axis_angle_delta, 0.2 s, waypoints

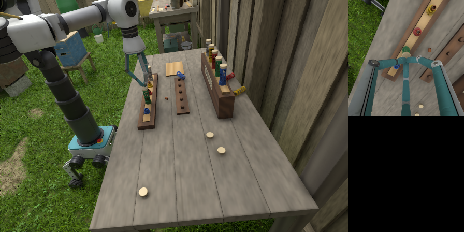R 570 -227 929, 0 0 -100, 99 10 0, 0, tips 0 -5 200, 5 4 200, -6 4 200. Base. Camera 783 -929 1316, -11 77 -63, 99 4 -12

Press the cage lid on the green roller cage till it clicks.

position: -0.2 0.2 -1.8; rotation: 0.89 0.39 0.24 0.1; thumb: 0.0 0.4 -0.2; index: -0.5 -0.3 -0.2; middle: 0.3 -0.3 -0.1
base: 0.0 0.0 0.0
